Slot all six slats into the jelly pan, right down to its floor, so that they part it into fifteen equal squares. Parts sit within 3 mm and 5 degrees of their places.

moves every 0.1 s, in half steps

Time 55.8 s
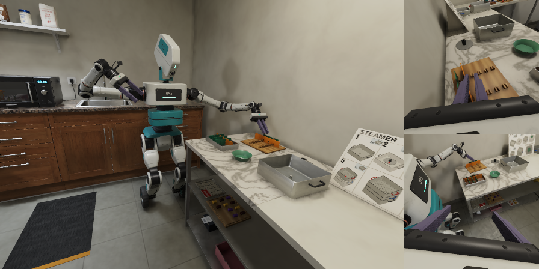C519 R403543536573566516504520402128e302539562 L623599564527562427406500465016e551571664

L562498517500468498500
L547500512500476500500
L533500509500484500500
L516500505500490500500
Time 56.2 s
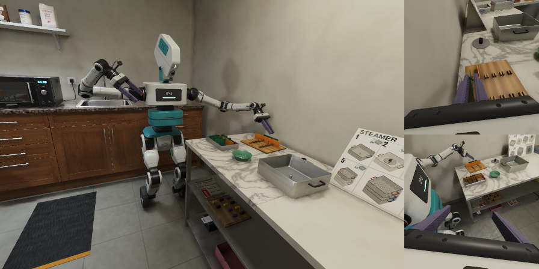C519 R403543536573566516504520402128e302539562 L634599566540562433414500449016e552570662

hold
hold
hold
L500516500
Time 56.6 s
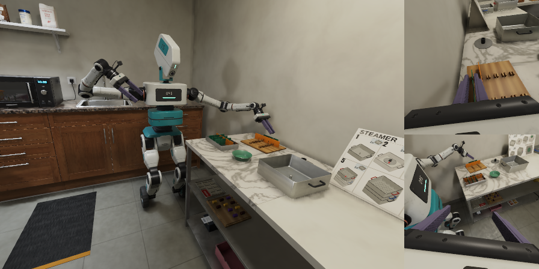C519 R403543536573566516504520402128e302539562 L635599567542562433415500447016e552570662

L500532500
L500536498500502500500
L500530500
L500526500
